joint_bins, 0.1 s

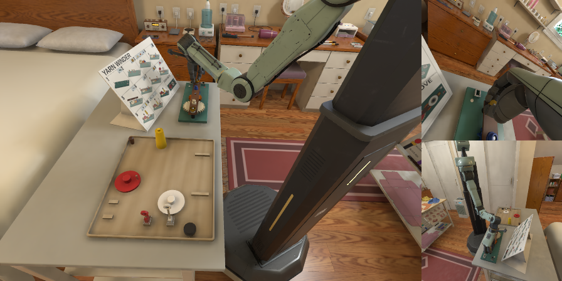R joints -21 24 84 -34 -92 64, 680 113 77, 2 1 -100, 65 -76 1, 12, tips 21 41 148, 30 66 148, 9 79 151, -13 52 67. Torso joints 633. Base. Camera -283 526 630, 62 -35 -70, -45 -89 5

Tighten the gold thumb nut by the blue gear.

128 128 127 128 128 128 0 128 127 128 128 129 128 128 129 128 128 128 128 128 128 128 128
